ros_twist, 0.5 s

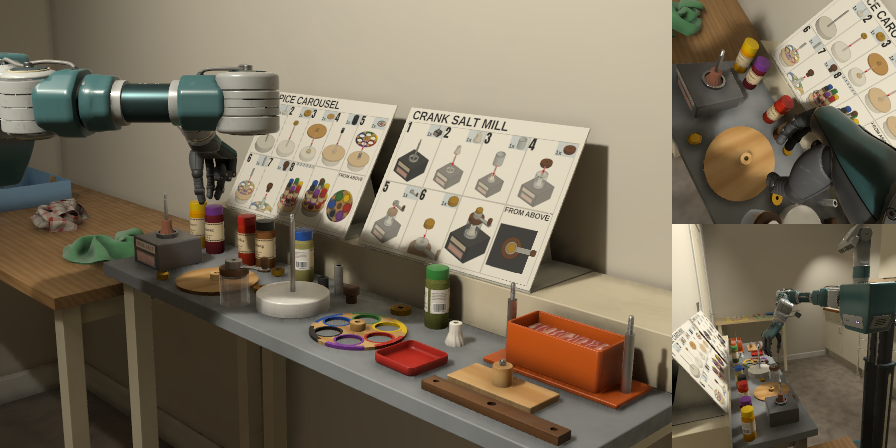R 466 -89 193, -1 -1 -100, 90 43 -2, 37, tips 15 20 124, 23 72 125, 7 72 125, -9 40 66, -22 39 59. Camera -644 -1472 569, 71 66 -24, 68 -73 0

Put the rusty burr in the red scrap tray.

twist: {linear: {x: 0.053, y: 0.231, z: 0.000}, angular: {x: -0.01, y: -0.01, z: 0.00}}
gripper: {position: 0.035}
thumb: {thumb_x: -0.001, thumb_y: 0.000, thumb_z: 0.002}
index: {index_x: 0.000, index_y: 0.001, index_z: 0.001}
middle: {middle_x: 0.000, middle_y: 0.001, middle_z: 0.001}
ring: {ring_x: 0.000, ring_y: 0.000, ring_z: -0.001}
little: {little_x: 0.001, little_y: 0.002, little_z: -0.001}
